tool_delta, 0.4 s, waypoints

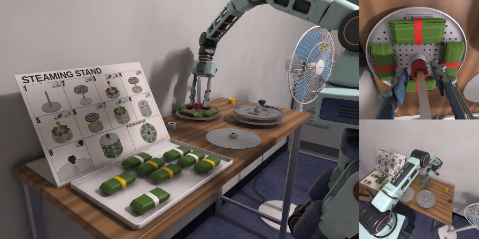R 89 311 1210, -15 94 -31, 91 0 -42, 46. Base. Camera 379, 0 31 95, 100 -1 0

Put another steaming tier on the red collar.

R521502465500501500500 B500501500
